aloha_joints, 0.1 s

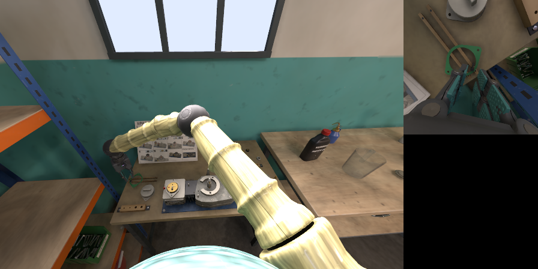R joints 100 -21 57 66 -64 -62 40, 664 406 878, -1 1 -100, -61 80 1, 24. Torso joints 715. Camera 136 -6 1577, 79 -6 -61, -7 -100 0
[1.738, -0.360, 0.996, 1.157, -1.116, -1.074, 0.701, 0.22, 0.715]

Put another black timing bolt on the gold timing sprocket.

[1.739, -0.359, 0.995, 1.160, -1.120, -1.067, 0.699, 0.22, 0.715]
